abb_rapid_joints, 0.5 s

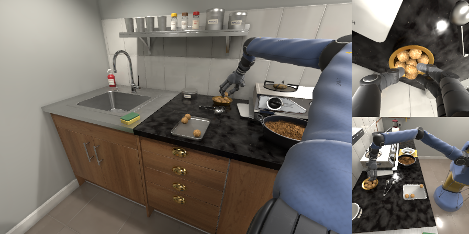R joints -7 112 -4 64 -59 27 14, 653 -1056 87, 46 -11 -88, 41 91 10, 27, tips 0 -25 176, 15 24 178, -15 24 178. Torso joints 414. Base. Head -43 26. Camera 120 -72 421, 66 -61 -44, -68 -73 0
MoveAbsJ [-6.7,112.1,-3.5,63.8,-59.3,26.6,13.8], vmax, fine, tool0;
g_MoveTo 27.0;
Set_thumb [0.0,-25.2,176.4];
Set_index [15.2,24.3,177.8];
Set_middle [-15.2,24.1,178.0];
Set_torso [414.3];
Set_base [0.0,0.0,0.0];
Set_head [-43.0,25.7];

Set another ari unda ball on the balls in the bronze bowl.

MoveAbsJ [-10.2,112.1,-1.7,61.4,-58.3,24.6,18.3], vmax, fine, tool0;
g_MoveTo 12.1;
Set_thumb [0.0,-17.6,174.2];
Set_index [15.2,19.3,176.4];
Set_middle [-15.2,17.8,176.2];
Set_base [0.1,0.0,0.0];
Set_head [-42.9,25.9];
